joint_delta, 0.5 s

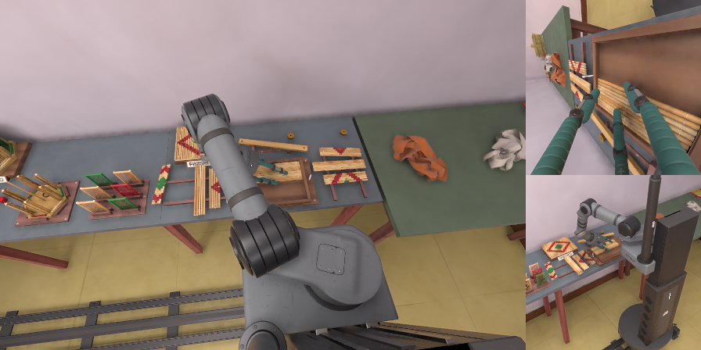R joints -70 49 76 93 -78 62 15, 457 53 49, -1 -75 -67, -71 47 -52, 55. Torso joints 792. Base. Head -6 61. Camera 6 162 873, 48 -5 -87, -11 -99 0

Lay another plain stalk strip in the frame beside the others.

R471497427562503504483500
